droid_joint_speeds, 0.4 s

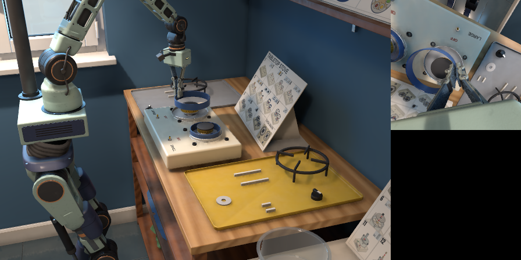R joints -14 29 5 106 -4 45 -17, 482 147 985, 0 0 -100, -61 79 0, 3. Torso joints 415. Base. Camera 49 -1535 1667, 26 86 -44, 96 -29 -1

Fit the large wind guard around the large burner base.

[-0.09, 0.13, 0.00, 0.00, -0.02, -0.13, 0.12, 1.00, 0.000, 0.000, 0.000, 0.000]
